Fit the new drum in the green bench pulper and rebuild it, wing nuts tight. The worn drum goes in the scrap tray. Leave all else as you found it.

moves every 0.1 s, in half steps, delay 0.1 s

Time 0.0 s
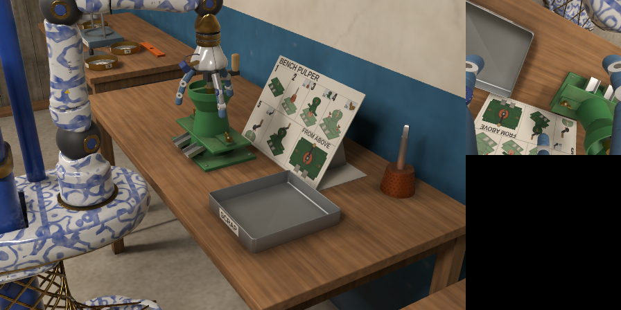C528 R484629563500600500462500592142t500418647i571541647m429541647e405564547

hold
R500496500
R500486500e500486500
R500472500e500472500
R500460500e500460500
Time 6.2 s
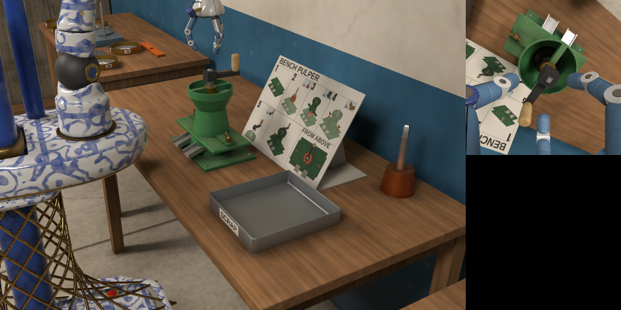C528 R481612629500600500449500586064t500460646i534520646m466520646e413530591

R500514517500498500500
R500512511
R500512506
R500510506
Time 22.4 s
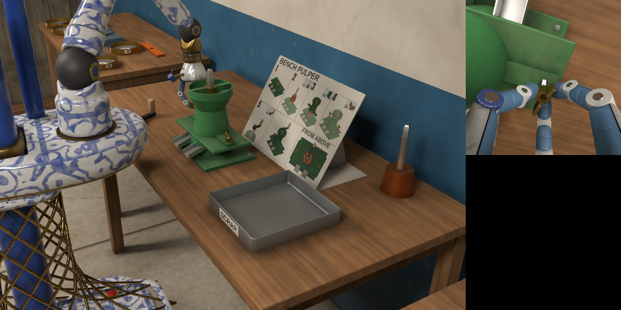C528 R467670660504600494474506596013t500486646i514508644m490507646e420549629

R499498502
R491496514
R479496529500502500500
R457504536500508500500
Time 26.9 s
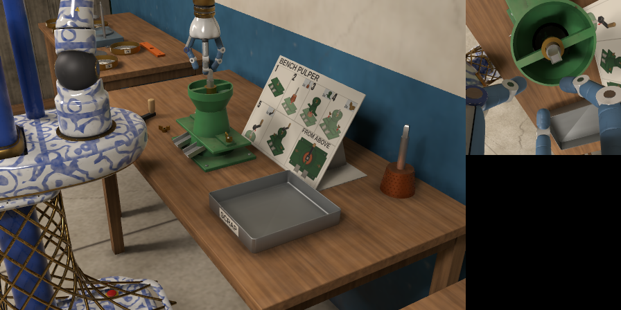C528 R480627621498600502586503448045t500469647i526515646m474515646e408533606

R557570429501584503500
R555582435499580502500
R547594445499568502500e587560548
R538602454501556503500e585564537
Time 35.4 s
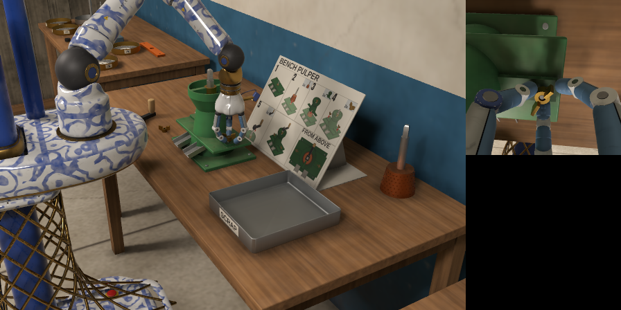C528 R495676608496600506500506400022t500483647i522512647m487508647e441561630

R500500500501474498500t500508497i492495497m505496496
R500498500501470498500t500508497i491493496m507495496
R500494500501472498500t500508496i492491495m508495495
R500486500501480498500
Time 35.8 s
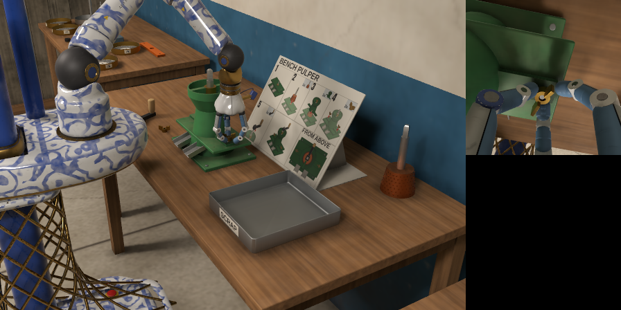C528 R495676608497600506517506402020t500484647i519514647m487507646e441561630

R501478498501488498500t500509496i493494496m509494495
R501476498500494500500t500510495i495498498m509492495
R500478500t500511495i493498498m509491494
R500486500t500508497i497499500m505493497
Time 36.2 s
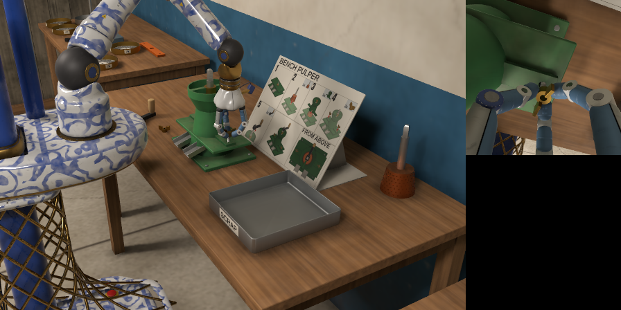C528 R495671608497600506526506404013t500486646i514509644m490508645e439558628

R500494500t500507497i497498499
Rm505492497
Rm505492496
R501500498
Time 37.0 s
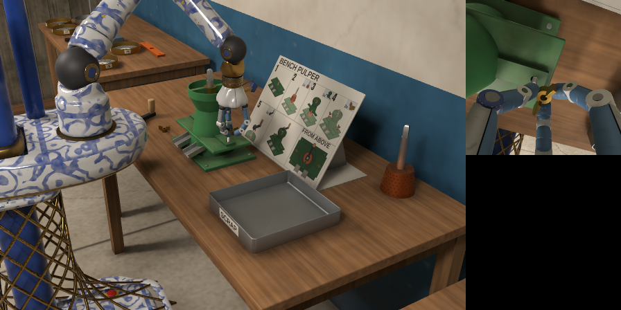C528 R497669604497600506526506404013t500486646i514510644m489507646e440557626

R500422500500498500500e464468489
R492400516e444460490
R484388533500498500500t500509496i496496498m506491495e430454488
R475386546500496500500t500510495i494495497m508490494e424454486
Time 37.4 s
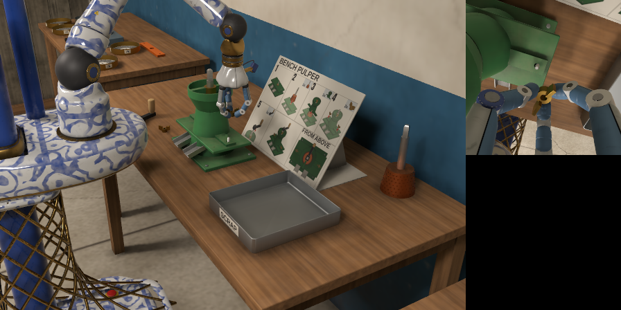C528 R497651605497600506526507404013t500486646i514510644m489507646e433550623

R467396563500494500500m508489494e424462487
R460404575499494502500t500511495
R457414584499494502500i495495497
R454424588499494502500
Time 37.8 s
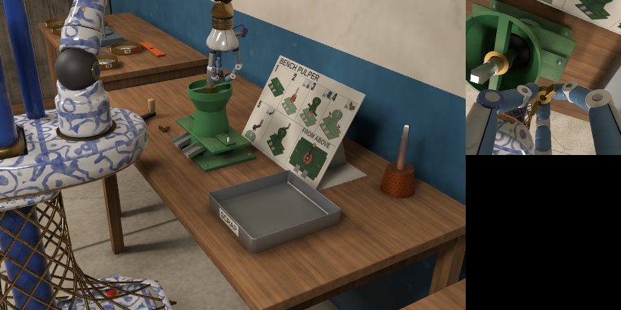C528 R491632617497600506530507405013t500486646i513509644m489506645e416541620

R450450592499492502500
R448480598502492501500
R448522598502492501500e464514530
R452556593501492503500
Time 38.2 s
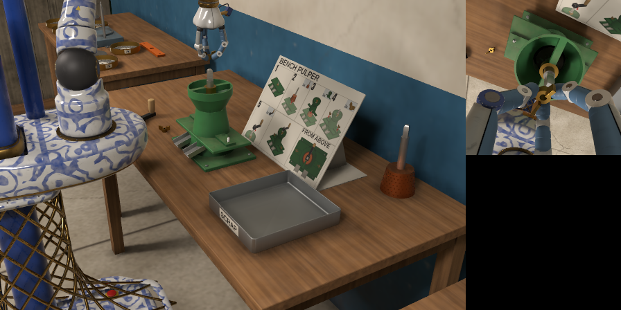C528 R479621639497600506535507407013t500486647i513509644m489506645e405539619

R456578588499494502500
R456586582500494500500
R457590578503494499500
R458592576503494499500
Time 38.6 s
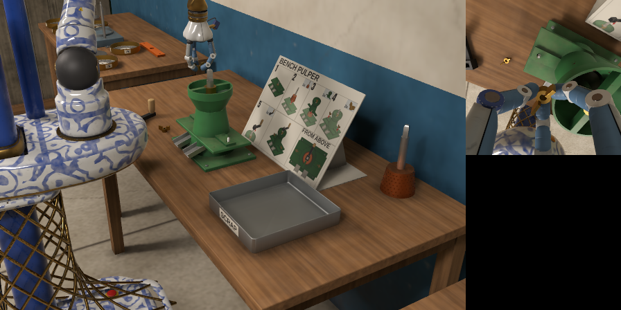C528 R470638657496600505540506409013t500486647i513509644m489506645e400545630

R460594575502494501500e490550552
R460594575502494501500t500512494i496494497e490556552
R460594575502494501500e491558550
R460594575503494499500
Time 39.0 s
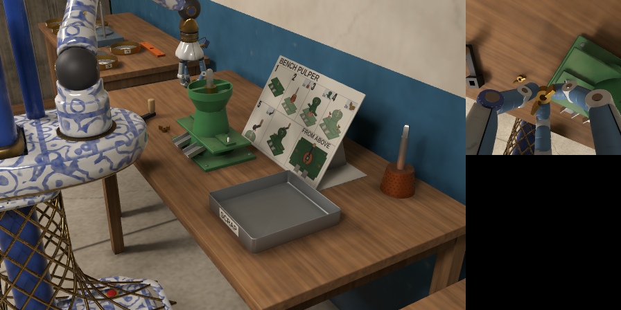C528 R461658673495600504544506410013t500486646i513509644m489506645e398556641

R461594573503494499500
R461594573502494501500
R462594569502494501500
R467592563503494499500e496570535
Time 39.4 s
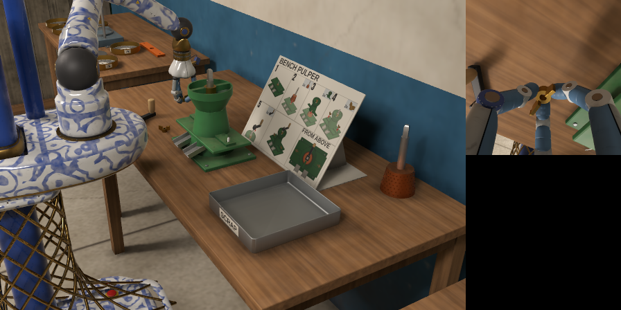C528 R453678689495600504548506412013t500486647i513509644m489506645e397570650

R479580541e499560527
R489564519e504544518
R498544506e507528511
R499530502502500501500t500511494i497495497m507490494e506518506
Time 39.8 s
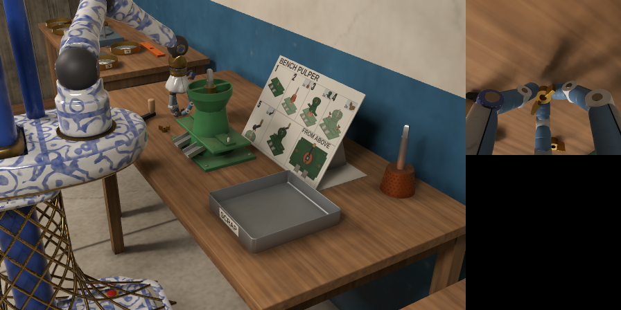C528 R449693697496600504550506413013t500486647i513509644m489506645e397583657

Rt500510495i499496499m505492496
R502504501t500508496i501497499m503494497
Rt500509496i499496499m504493497
Rt500510495i497494498m506492496
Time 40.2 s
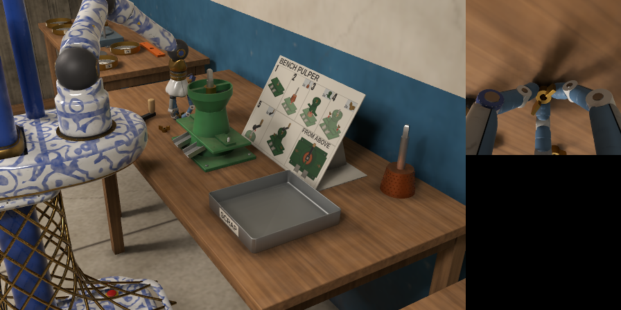C528 R448696697495600505550507414013t500486646i514509644m489506645e397585657

Rt500508496i497495498m505493497
Rt500503499i499499500m502498499
R502506501t500499500i501501500m499500500
Rt500499500i502501500m499501500
Rt500498500i503501500m498501500
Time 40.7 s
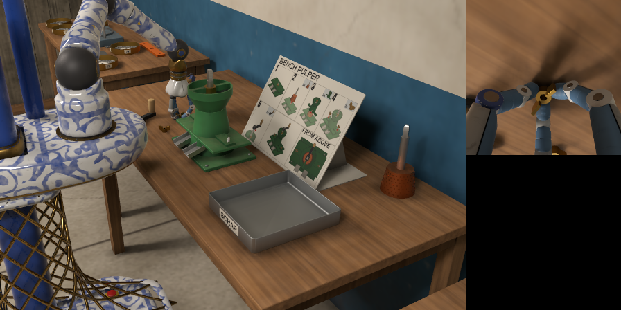C528 R448696697495600505550507414014t500485646i514510644m489507645e397585657

Rt500497500i503501500m497501500
R501502498t500491501i507503501m492504501
R501486498t500483501i516507502m485509502
R501464498t500476500i524512502m477513502
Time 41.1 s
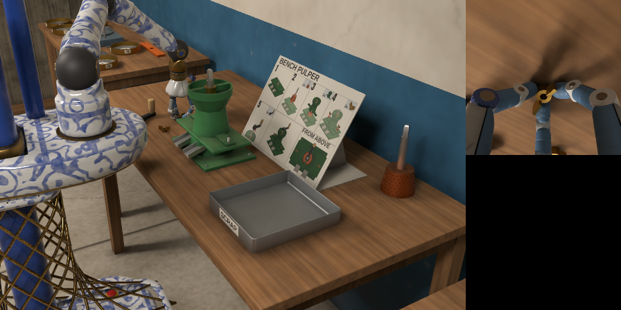C528 R449696697495600505550507413018t500483646i516511644m487507644e397585657

R503434497t500481500i520511502m481511501
R505416491t500491500i510506501m489506500
R515414471i501501500m497502500e490446475
R528418446498500499500i497498500
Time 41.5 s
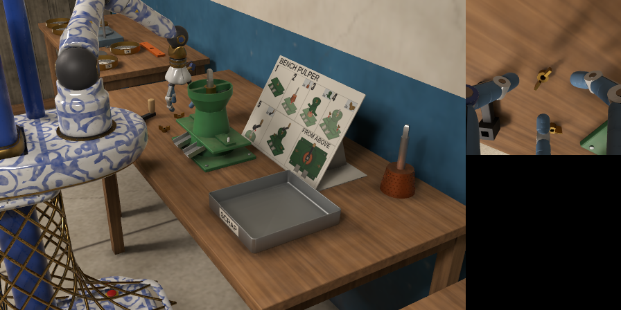C528 R449681695496600506550507414067t500459646i538522646m465520646e396577654

R538416431496502499500
R541410421496502499500
R542408417
R542410417496500499500
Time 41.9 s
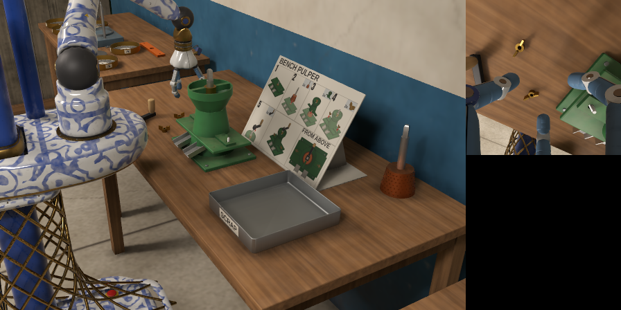C528 R457663680497600505549506413065t500460646i535520646m465520646e396563646

R542408417e504448455
R545408416494502498500
R546412414
R546416412496502499500
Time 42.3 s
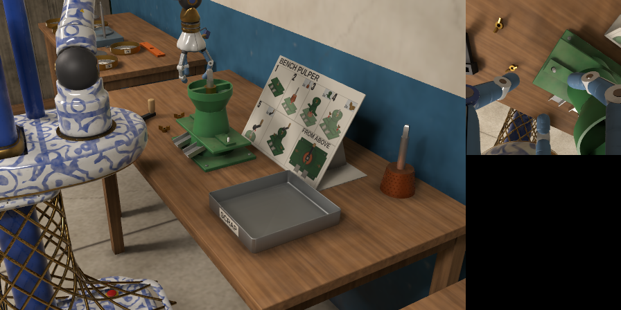C528 R465646665497600504548504413065t500460646i535520646m465520646e397551636

R548426409497502497500
R547444411495502496500
R544478418
R538512429496500499500e527500497
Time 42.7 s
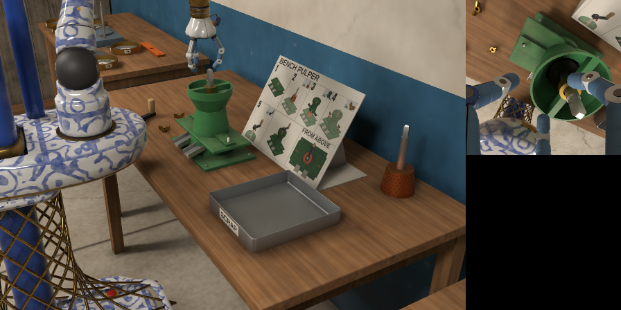C528 R476630644500600502547502412065t500460646i535520646m465520646e401542625

R527528448
R515528469
R507518486
R502506494498500499500
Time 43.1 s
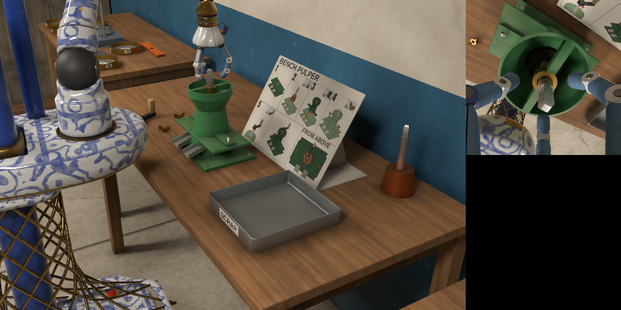C528 R481636634500600501547501412065t500460646i535520646m465520646e406542624

R500500500
hold
R500502500t500503500i498499500m502499500
R500512500t500505500i496498500m504498500
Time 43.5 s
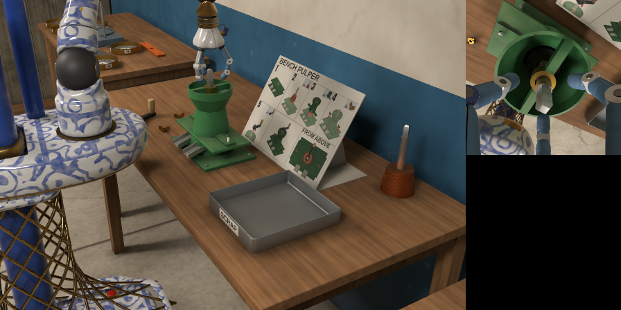C528 R481636634500600500547500412064t500460646i535520646m465520646e406542625

R502526501
R502538501t500505500i496498500m504498500
R501544498t500505500i496498500m504498500
R501538498t500505500i496498500m504498500
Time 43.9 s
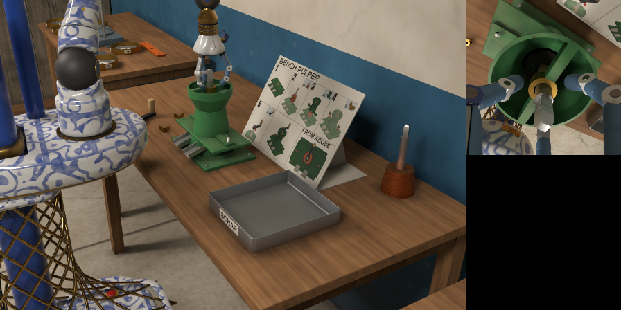C528 R481642634500600500547500412054t500466646i531518646m470518646e408544627

R500528500t500505500i496498500m503498500
R500514500t500505500i496498500m503498500
Rt500505500i496498500m503498500
Rt500505500i496498500m503498500
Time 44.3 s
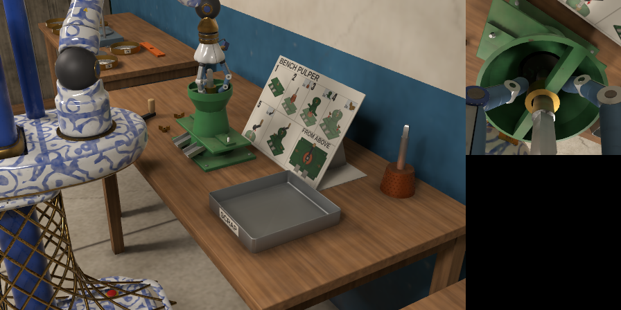C528 R481647634500600500547500412044t500472646i526516646m473516646e410546629

R500500500500502500500t500499500i496498500m503498500
Rt500499500i497498501m503498501
Ri497497500m503498500
Ri496497500m504498500
Ri495497500m505497500
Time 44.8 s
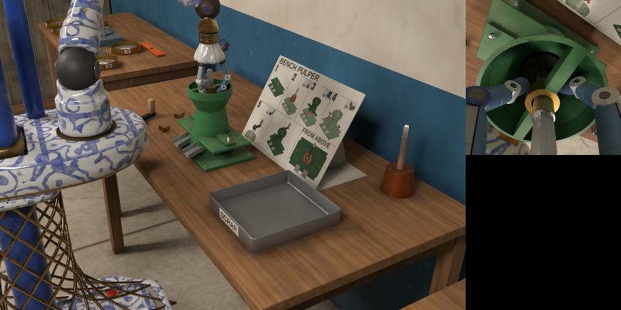C528 R481647634500600500546500411037t500472647i522513647m477513647e410546629

Ri500499500
Rt500507498i492495497m507496497
R500500500t500517493i480488488m519489489
Rt500521491i474485485m524486485
R500496500i476486485
R500480500i477486486
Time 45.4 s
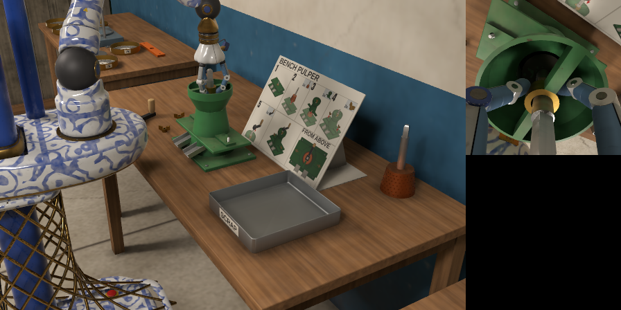C528 R481647634500600500546500411032t500474646i520512646m480512646e410546629

R500462500t500521491i475485485m524485485
R500444500t500523489i472483482m527483482
R500426500t500526487i469482478m530481479e480482480
R499406502t500526486i469481477m531480477
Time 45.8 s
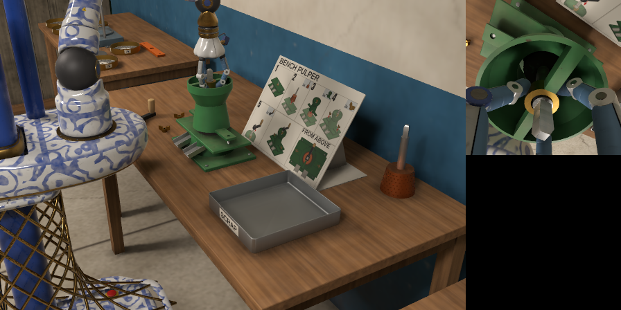C528 R481641634500600500546500411031t500475646i519512646m481512646e408544627

R497388501
R500376500
R500366500
R500366500e492484469
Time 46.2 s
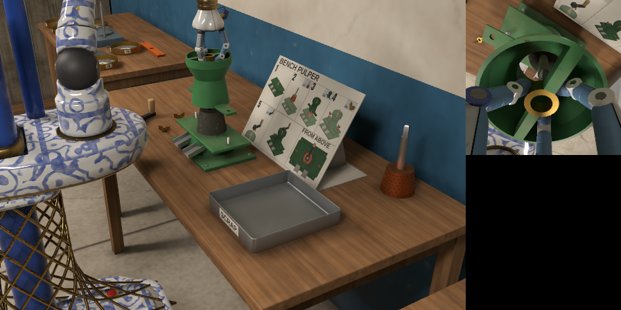C528 R481620634500600500546500411031t500475646i519511646m481512646e403538619

R500370500
R499388504
R500410511500498500500
R500446530500494500500
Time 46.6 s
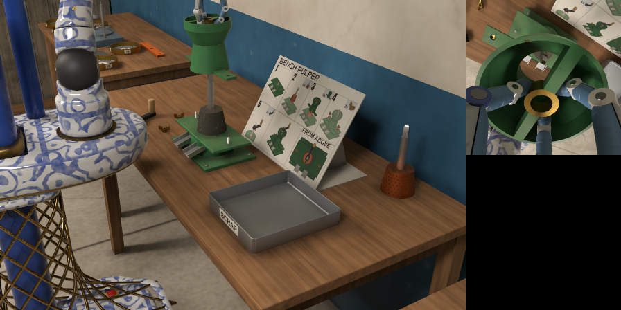C528 R481594634500600500546500411031t500475646i519511646m481512646e402535613

R499480555499492502500
R499510585499488502500
R500534602500484500500
R498556606502482501500
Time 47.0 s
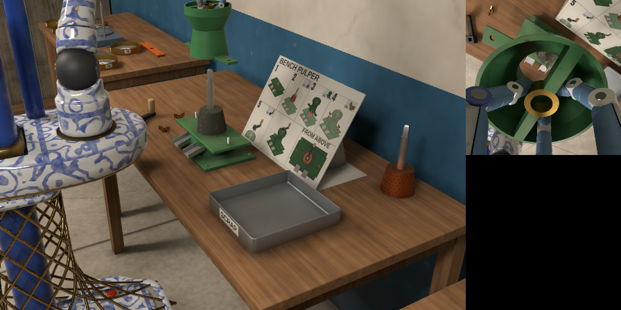C528 R481588645500600499552500414031t500475646i519511646m481512646e406538619

R496572599502484501500e509544558
R497584590503486499500
R497590584503486499500i469482478m530479478
R499594580503488499500
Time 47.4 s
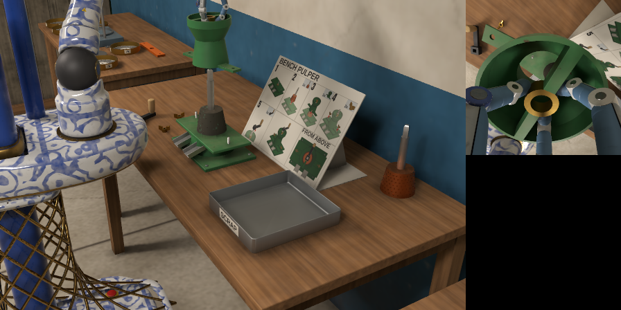C528 R481604667500600499561500421031t500475646i519511646m481513646e408548631

R499594578503488499500
R499596578502488501500
R499600574502488501500e517564548
R499606563503490499500
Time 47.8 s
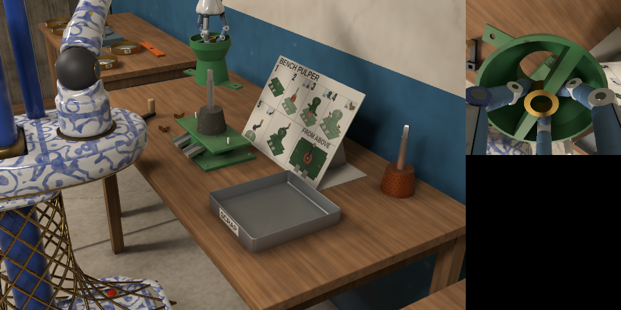C528 R481625684499600499568500427031t500475646i518511646m481512646e412559642

R498610552501492498500
R500606540501492498500
R501598532503494499500
R500578519
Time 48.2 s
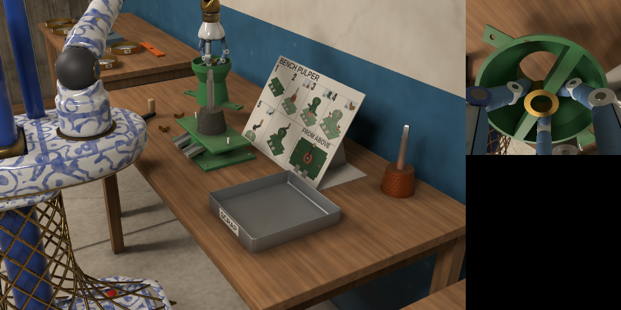C528 R481646695499600499572500431031t500475646i518511646m481512646e415573650

R500556506
R500536500m530478477e497522509
R501520498e495514507
R499506497
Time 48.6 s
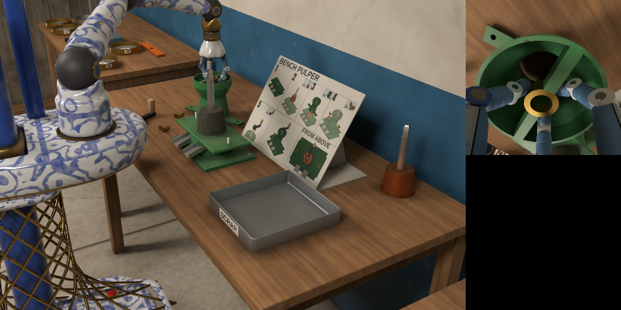C528 R481663699500600500574500432031t500475646i518511646m481512646e417580653

R499498497
hold
hold
R500504500t500514494i483490491m516488491
Rt500500501i499500500m501500500
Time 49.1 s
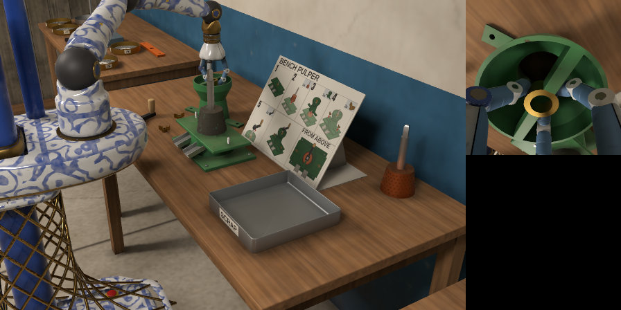C528 R481665699500600500574500433031t500475646i518511646m480512646e416581654

Rt500499500i501500500m499500500
R498502499t500499500i501501500m499501500
R498488499t500499499i501501500m499501500
R500466500t500498500i502501500m498501500
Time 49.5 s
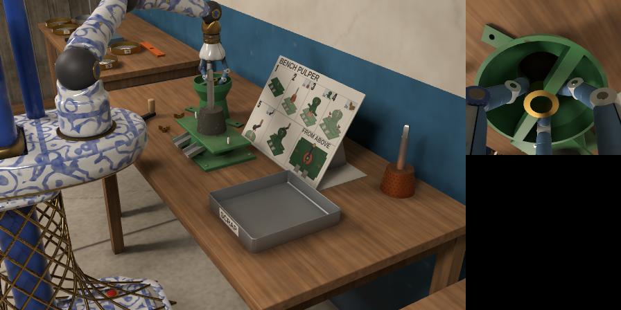C528 R481665699500600500574500433036t500472646i521513646m478514647e416581654

R501442498t500496500i503501500m497501500
R501430492t500498500
R499432472i504502500m497501500
R499442449
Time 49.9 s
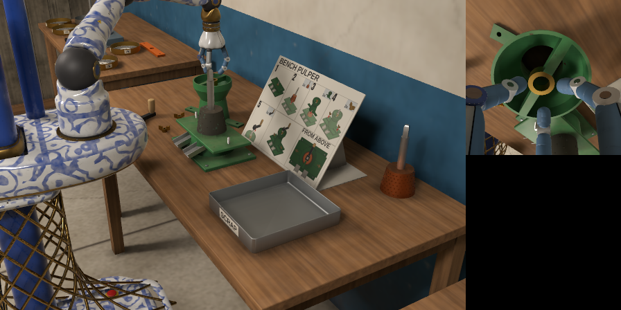C528 R481652698500600501574500433041t500469646i523514647m476515647e416576652

R502444424i503501500m498501500
R501442407i502501500e472436465
R500440398e472436458
R499438396e477436451
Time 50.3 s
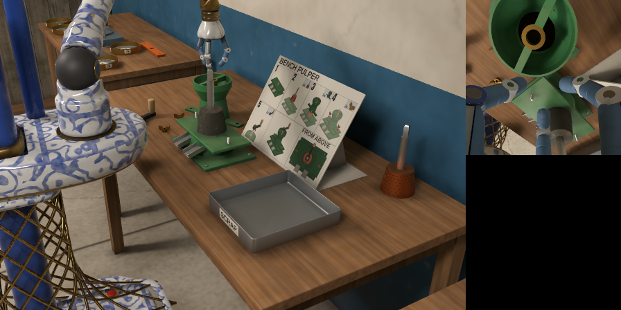C528 R481642684500600501574501433045t500469646i526515647m474516647e411563645

R501438396e481440446
R502438394e484442445
R500440394t500500501e485446441
R501446396
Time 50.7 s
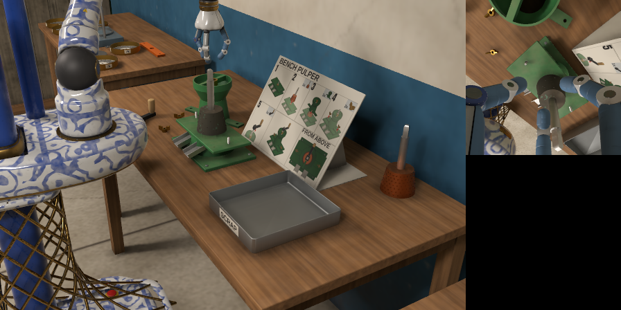C528 R481628659500600501574501433046t500469646i527516647m473516647e406549633

R501468403
R501496415
R501530432
R500552451
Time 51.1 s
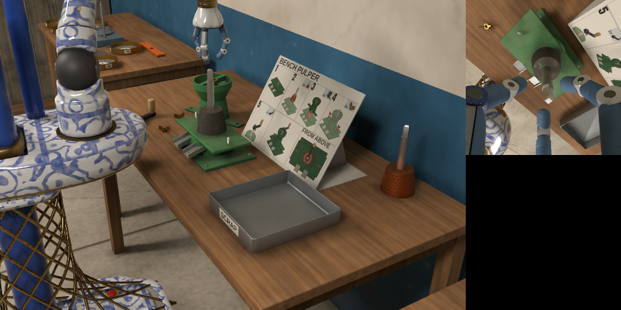C528 R481623641500600501574501433046t500469647i527516647m473516647e404540622

R502550471
R501538485
R500520494
hold
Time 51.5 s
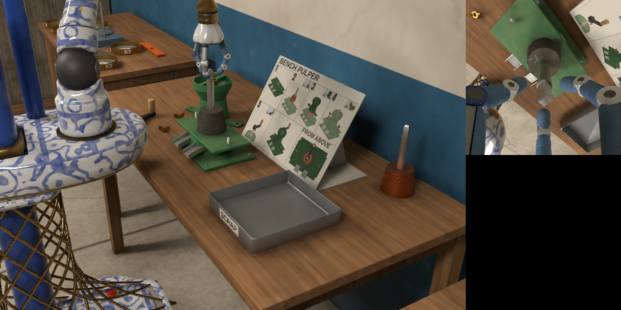C528 R481633634500600501574501433046t500469647i527516647m473516647e406540622

hold
hold
R500514500t500506500i496497500m504497500
R500530500e504512518
R503542499t500506500i496498500m504497500
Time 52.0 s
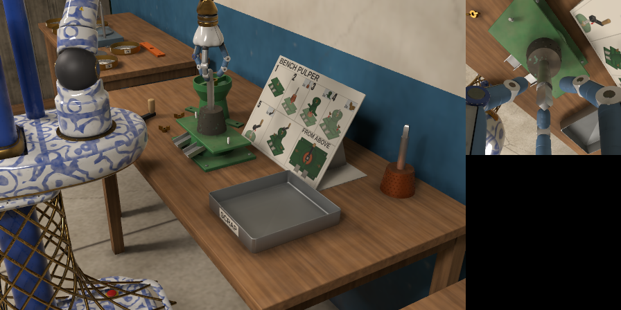C528 R481635634500600500574500433041t500472647i525514647m475515647e407541622

R503548499t500506500i496498500m504497500
R503542499t500506500i496498500m504497500
R501532498t500506500i496498500m505498500
R501516498t500506500i496498500m505498500
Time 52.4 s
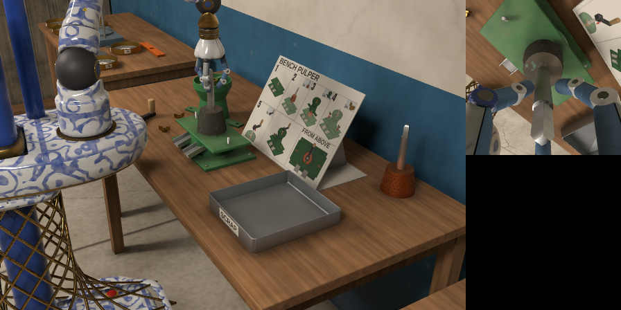C528 R481645634500600500574500433029t500480647i521512647m480511647e409544627

R501504498t500506500i496498500m505498500
Rt500501499i496497500m505497500
Ri496497500m505497500
Ri495497500m500499500
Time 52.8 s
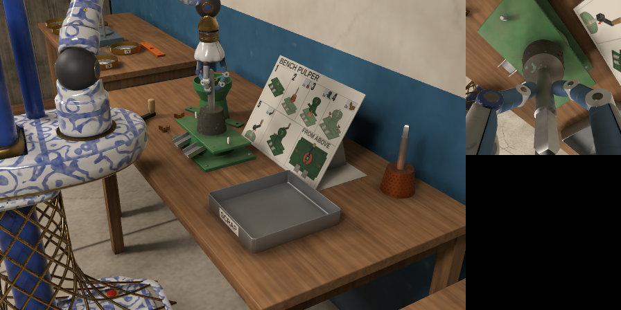C528 R481646634500600500574500433020t500483647i517509647m485509647e410545627

Rt500507497i494497497m507496496
Rt500519492i482491489m519490488
Rt500523488i477488484m525487483
Rt500521489i478487485
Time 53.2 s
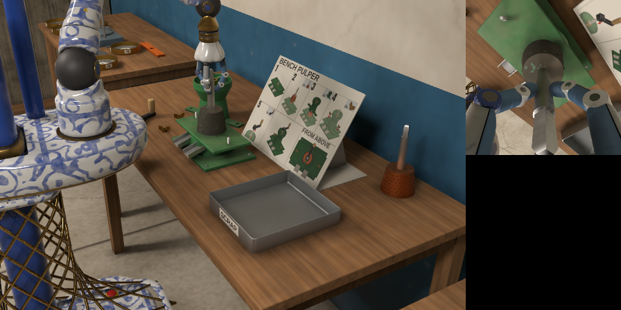C528 R481646634500600500574500433016t500485646i514509646m486508646e410545627

Rt500519490m523486484
Ri478486484
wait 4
R500496500
hold
Rt500520489i477485483m525485483
Rt500523487i474483480m527483480
Rt500525485i471482477m530482477
R500486500t500526484i470481475m531481475
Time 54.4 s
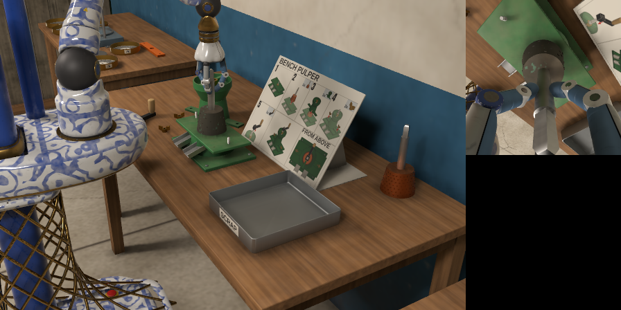C528 R481646634500600500574500433015t500485646i514508646m486508646e410545627

R500470500
R500448500
R501424498
R501416498
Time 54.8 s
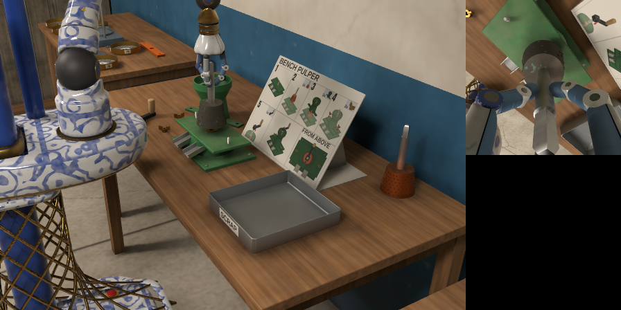C528 R481639634500600500574500433015t500485646i514508646m487508646e409543625

R502418494e483484477
R509442482e493490483
R517472464
R529500438
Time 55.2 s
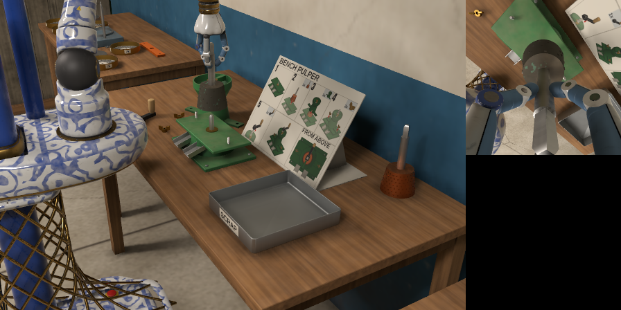C528 R482625632500600501574500433015t500485646i514508646m487508646e405539619

R541518415
R548526401
R550528395
R549530392e564514493
